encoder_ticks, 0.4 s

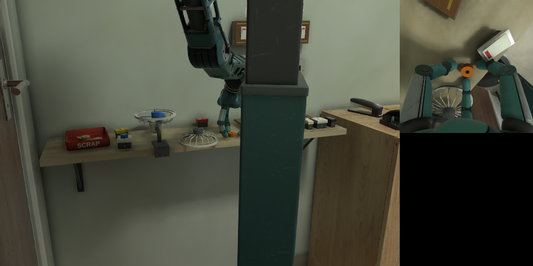R joints 102 25 58 31 -54 127, 25 -485 17, 0 0 -100, -48 88 0, 44, tips 0 -30 152, 26 15 152, -26 15 152. Torso joints 756. Base. Camera -126 700 365, 21 -94 -28, -98 -21 -1
3207,2333,2705,2401,1430,3496,44,0,-30,152,26,15,152,-26,15,152,756,0,0,2048

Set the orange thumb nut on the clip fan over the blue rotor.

3207,2332,2706,2401,1430,3496,31,0,-23,152,21,12,152,-20,12,152,756,0,0,2048
